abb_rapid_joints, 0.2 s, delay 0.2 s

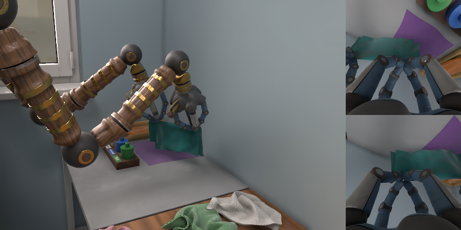R joints -8 21 14 112 3 -108 -67, 731 -252 961, 42 9 -90, 41 87 28, 8, tips 0 -15 175, 13 -2 174, -1 12 174, -12 0 173. L joints -19 27 -16 105 1 -109 6, 678 -88 960, 36 -12 -92, -81 45 -38, 5, tips 0 13 177, 9 1 174, 0 -12 175, -12 -1 176. Torso joints 394. Base. Camera -47 -1023 1341, 63 72 -30, 76 -65 3
T_ROB_R: MoveAbsJ [-7.8,21.4,14.0,112.0,2.7,-108.3,-66.7], vmax, fine, tool0;
T_ROB_R: g_MoveTo 8.2;
T_ROB_R: Set_thumb [0.0,-15.4,174.5];
T_ROB_R: Set_index [12.6,-1.6,174.3];
T_ROB_R: Set_middle [-1.1,12.4,174.1];
T_ROB_R: Set_ring [-11.5,0.3,173.5];
T_ROB_L: MoveAbsJ [-18.8,26.6,-15.6,104.7,0.8,-108.6,6.1], vmax, fine, tool0;
T_ROB_L: g_MoveTo 5.1;
T_ROB_L: Set_thumb [0.0,13.1,176.6];
T_ROB_L: Set_index [9.4,0.7,174.2];
T_ROB_L: Set_middle [0.0,-11.6,175.4];
T_ROB_L: Set_ring [-11.6,-0.8,175.6];
Set_torso [393.7];
Set_base [0.0,0.0,0.0];

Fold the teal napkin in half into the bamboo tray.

T_ROB_R: MoveAbsJ [-8.7,23.4,11.6,108.8,4.4,-107.0,-70.8], vmax, fine, tool0;
T_ROB_R: g_MoveTo 0.0;
T_ROB_R: Set_thumb [0.0,-13.9,173.7];
T_ROB_R: Set_index [8.2,0.3,171.0];
T_ROB_R: Set_middle [0.2,8.2,171.0];
T_ROB_R: Set_ring [-8.3,0.1,170.9];
T_ROB_L: MoveAbsJ [-17.9,24.7,-14.3,108.0,-2.1,-109.9,10.7], vmax, fine, tool0;
T_ROB_L: g_MoveTo 0.0;
T_ROB_L: Set_thumb [0.0,7.8,173.4];
T_ROB_L: Set_index [3.6,-0.2,171.0];
T_ROB_L: Set_middle [0.0,-2.5,171.0];
T_ROB_L: Set_ring [-3.7,0.2,171.2];
Set_base [-0.1,0.0,0.0];
